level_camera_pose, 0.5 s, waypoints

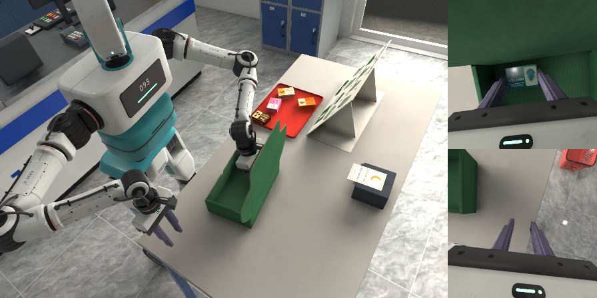R -263 896 437, 15 98 -8, -47 0 -88, 40. L 22 1008 698, 21 97 -11, -46 0 -89, 72. Base. Camera 1818, -9 75 65, 99 12 0
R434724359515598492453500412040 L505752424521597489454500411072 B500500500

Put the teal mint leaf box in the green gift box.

L505753424521597489454500411084
